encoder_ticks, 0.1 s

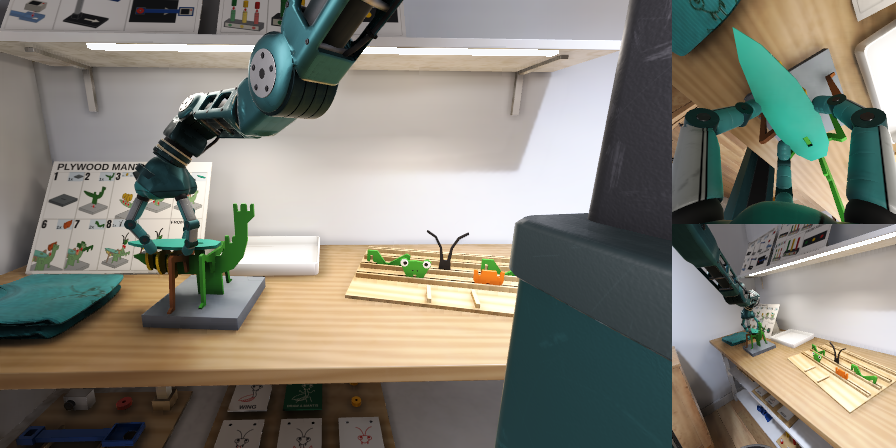R joints -35 45 46 38 -78 105, 494 370 889, 1 0 -100, 28 -96 0, 65, tips 0 -37 151, 39 23 152, -35 20 151. Torso joints 735. Base. Camera -142 180 1073, 95 -18 -24, -19 -98 0
1650,2557,2572,2482,1156,3244,65,0,-37,151,39,23,152,-35,20,151,735,0,0,2048

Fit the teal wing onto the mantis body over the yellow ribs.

1650,2555,2576,2481,1155,3245,50,1,-28,148,20,0,144,-22,26,149,735,0,0,2048
